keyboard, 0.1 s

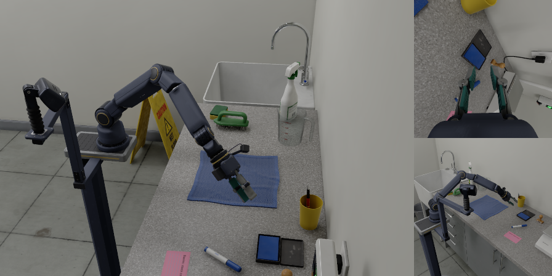R 106 876 1054, 58 70 -43, 41 -70 -58, 32. Camera 1947, -1 53 85, 100 2 0

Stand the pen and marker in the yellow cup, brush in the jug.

> a7 f2 s4 i2 e3 l1 z5
